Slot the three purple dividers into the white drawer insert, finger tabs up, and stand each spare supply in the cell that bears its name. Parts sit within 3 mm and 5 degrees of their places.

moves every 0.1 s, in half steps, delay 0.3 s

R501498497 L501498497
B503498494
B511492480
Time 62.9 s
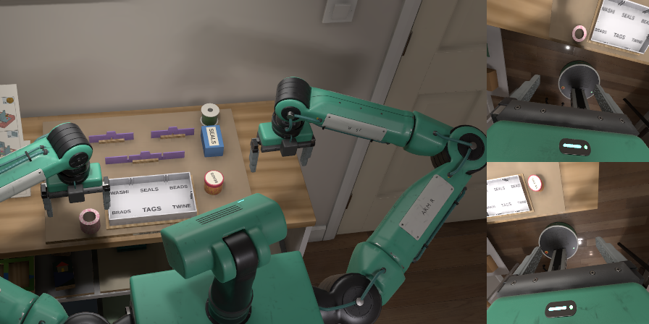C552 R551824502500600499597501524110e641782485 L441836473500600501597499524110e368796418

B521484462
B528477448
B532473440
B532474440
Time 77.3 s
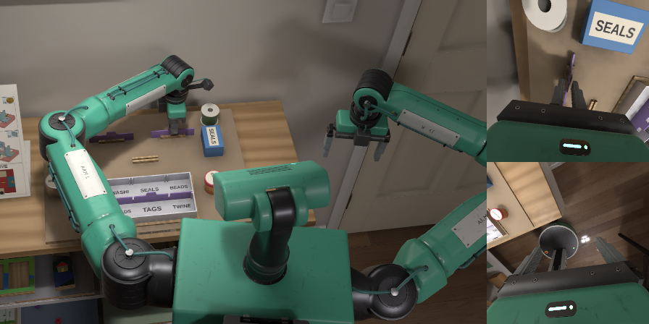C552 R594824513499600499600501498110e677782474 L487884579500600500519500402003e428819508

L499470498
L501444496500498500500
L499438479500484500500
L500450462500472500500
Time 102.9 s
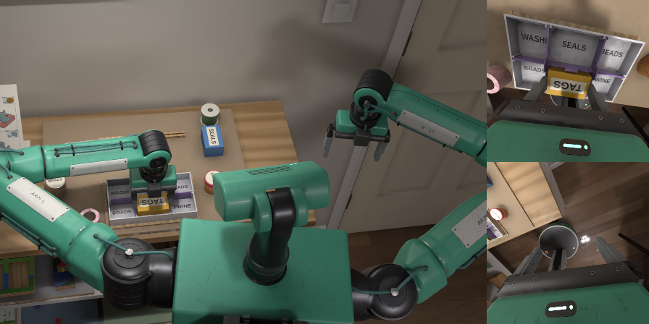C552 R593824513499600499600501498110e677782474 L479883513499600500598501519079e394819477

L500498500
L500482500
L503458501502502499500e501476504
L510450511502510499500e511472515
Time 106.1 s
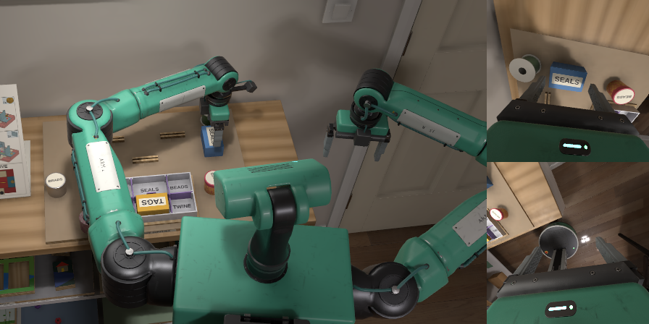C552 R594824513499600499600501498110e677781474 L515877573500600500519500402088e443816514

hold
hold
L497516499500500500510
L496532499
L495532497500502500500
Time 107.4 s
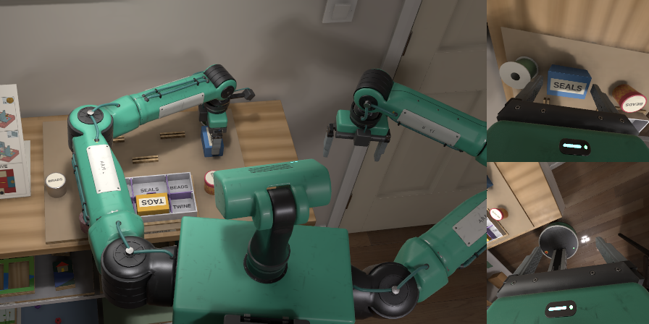C552 R594824513499600499600501498110e677781474 L515884573500600500518500402098e443820514

hold
L499492498
L499470498
L497444497500498500500
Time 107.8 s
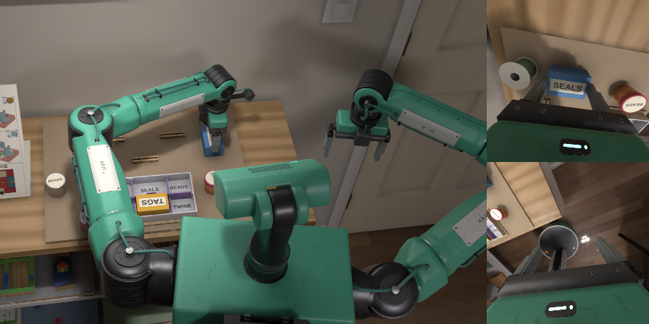C552 R594824513499600499600501498110e677781474 L515884573500600500518500402079e443820514

L487430487500488500500
Re501502502 L479434475500478500500e474466492
L472456467500470500500
L467478465500464500500
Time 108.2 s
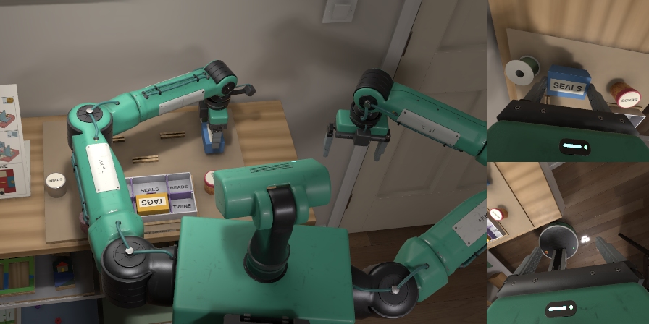C552 R594824513499600499600501498110e677781474 L515877573500600500519500402079e441816514

L465492463500462500500
L467496463500462500500
L466498461500462500500
L466498461500462500500
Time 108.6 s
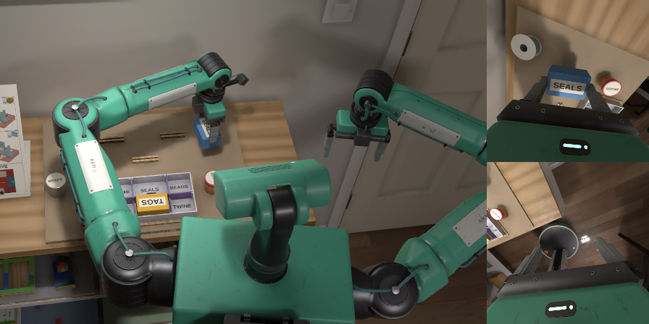C552 R594824513499600499600501498110e677781474 L509869566500600500542500409079e432812510

L467498463500462500500e467496482
L467498463500464500500
L467498463500464500500
L466498461500462500500
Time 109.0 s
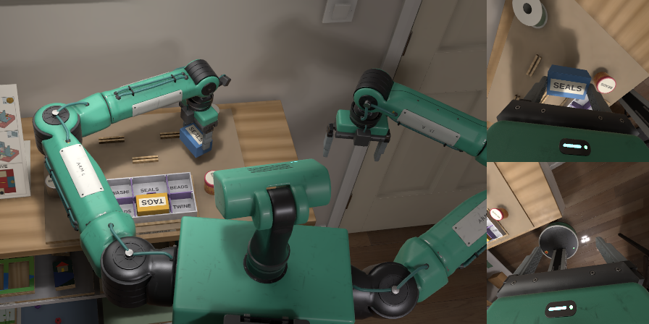C552 R594824513499600499600501498110e677782474 L502869558500600501565500424079e423812505

L466498461498462501500
L467498463498462501500
L468498462500464500500
L468498462500464500500
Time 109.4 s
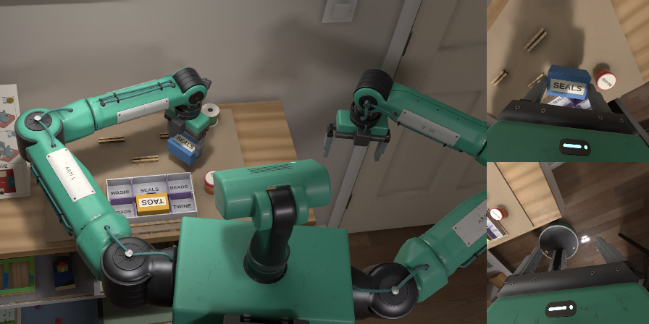C552 R594824513499600499600501498110e677782474 L495869550500600501584500445079e415812500

L468498462500462500500e470496474
L467498463500462500500e470492472
L467498463500464500500
L466498461500464500500
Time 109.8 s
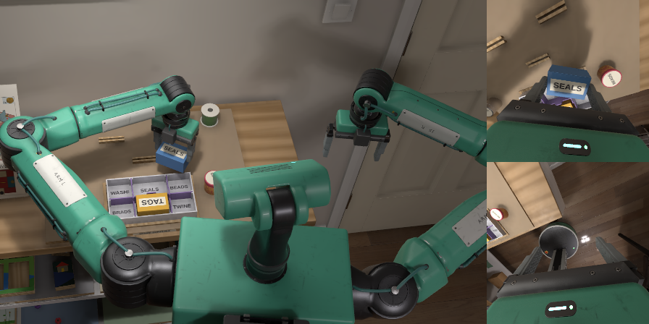C552 R594824513499600499600501498110e677782474 L488869543500600500595500470079e408812493

L468500462500462500500
L469500464500464500500
L473502469500470500500
L479504475500476500500
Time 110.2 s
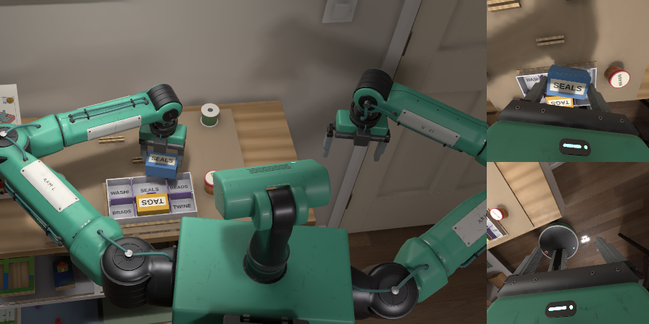C552 R593824513499600499600501498110e677782474 L481869535500600500600500497079e400812486

L489508485498486501500
L495510491498494501500
L499508496
L501504497
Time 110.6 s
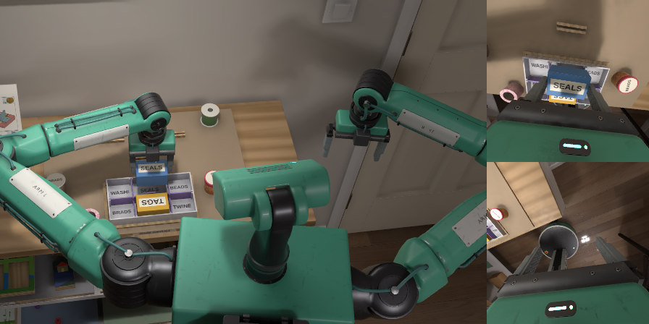C552 R593824513499600499600501498110e677782474 L476870529500600501598500518079e396813481

hold
hold
hold
L501510497
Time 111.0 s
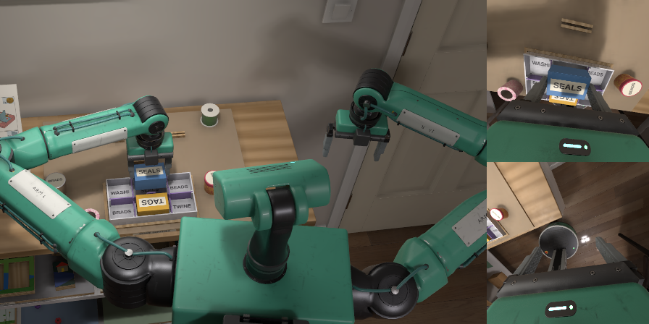C552 R593824513499600499600501498110e677782474 L475872529500600500598500520079e396814481

L502522499502502499500
L500532500
L499534498500502500500
L501534496
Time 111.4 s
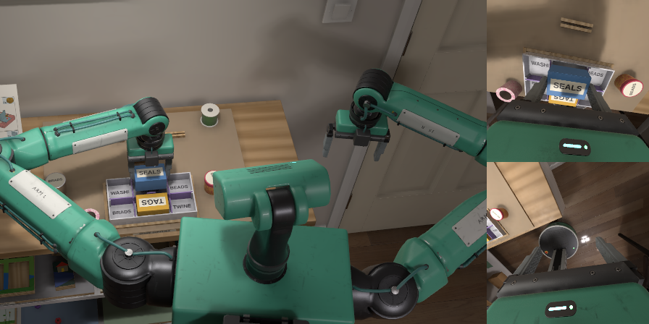C552 R593824513499600499600501498110e677782474 L476874529500600500598500519079e396815481

L501528497
L499520498
L499512498
hold
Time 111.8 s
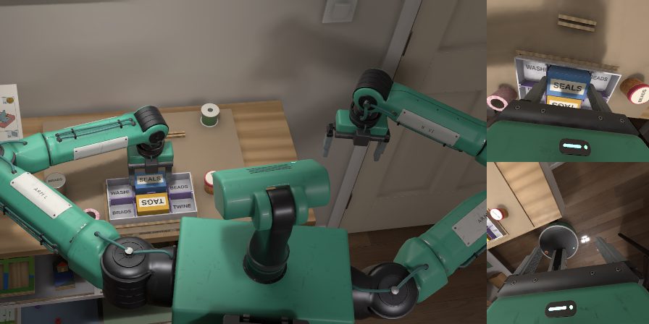C552 R593824513499600499600501498110e677782474 L476882529500600500598500518079e396818481

hold
L501502497500500500509
hold
hold
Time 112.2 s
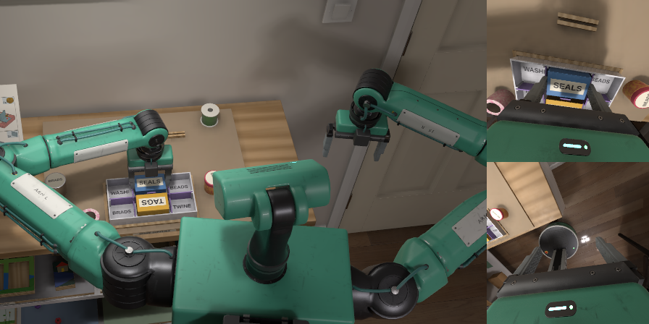C552 R593824513499600499600501498110e677782474 L475883529500600500598500518079e396818481

hold
L499492498
L499470498e504482505
L493450498500496500500
L470452497501484502500
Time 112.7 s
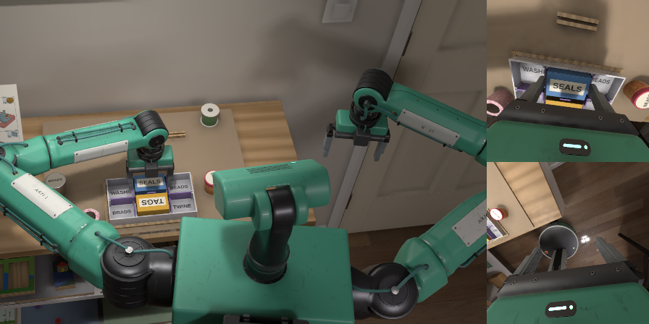C552 R593824513499600499600501498110e677782474 L476884529500600500598500518088e396819481

L445468493500470500500
L430486494500464500500
L429494494500462500500
L429498494500462500500
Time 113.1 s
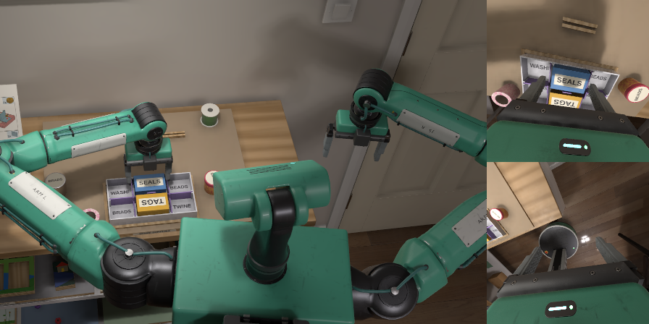C552 R594824513499600499600501498110e677782474 L471876529500600500597500526088e393814476

L430500494500462500500
L430500494501464502500e476494453
L432498493501464502500e479494454
L433498495500464500500e482494458
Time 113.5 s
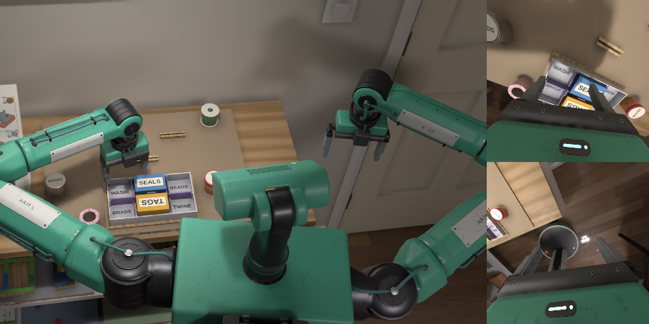C552 R593824513499600499600501498110e677782474 L456874528500600500586500552088e386814464

L431500495500462500500
L430498494501462502500
L430498494501464502500
L430498494500464500500
